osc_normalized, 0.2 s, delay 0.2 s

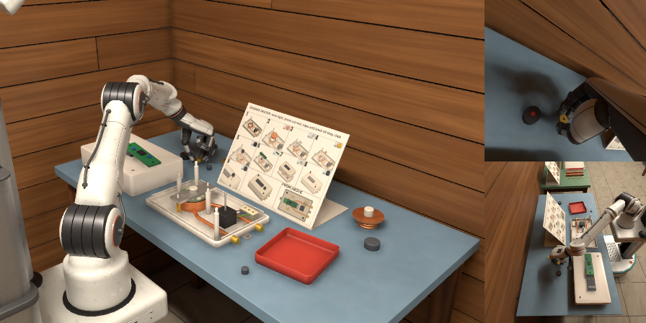R 715 416 31, -1 0 -100, 94 -35 -1, 15, tips 21 48 176, 34 83 178, 9 85 178, -14 61 79, -31 60 72. Base. Camera -384 -929 787, 64 65 -41, 72 -70 2

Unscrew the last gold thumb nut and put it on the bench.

[-0.001, 0.012, -0.019, 0.000, 0.000, 0.000, 0.99, 0.000, 0.000, 0.000, 0.000, 0.000, 0.000, 0.000, 0.000, 0.000, 0.000, 0.000, 0.000, 0.000, 0.000, 0.000, 0.000, 0.000, 0.000]
